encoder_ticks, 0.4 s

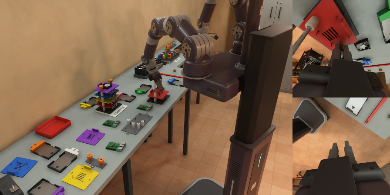R joints 18 20 33 103 0 24 -78, 391 -294 1067, 0 0 -100, 87 -50 0, 21. L joints -16 67 21 60 33 40 56, 491 -17 918, -14 -32 -94, 92 -40 0, 13. Torso joints 884. Base. Camera -529 978 1604, 67 -57 -47, -66 -75 -4
2249,2275,2424,3217,2050,2322,1160,21,1862,2813,2286,2727,2419,2498,2688,13,884,0,0,2048

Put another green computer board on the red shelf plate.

2249,2275,2424,3217,2050,2322,1160,21,1862,2810,2286,2730,2418,2499,2689,28,884,0,0,2048
